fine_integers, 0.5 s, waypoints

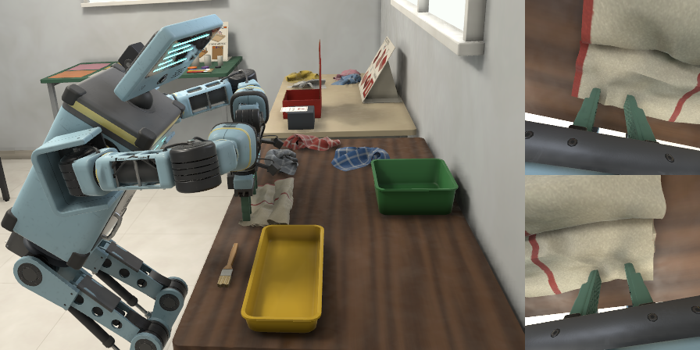R 437 -75 17, 0 1 -100, 7 -100 -1, 34. L 431 109 16, 1 1 -100, 3 -100 0, 34. Base. Camera 674 -1431 645, -13 93 -35, 99 11 -6
43750,-7452,1668,-31340,-1084,53,3439,43054,10877,1599,-31362,-424,-103,3439,0,0,0

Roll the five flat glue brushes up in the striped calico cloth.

43754,-7455,1046,-31340,-1087,58,3439,43058,10864,1029,-31360,-419,-102,3439,-7,1,0
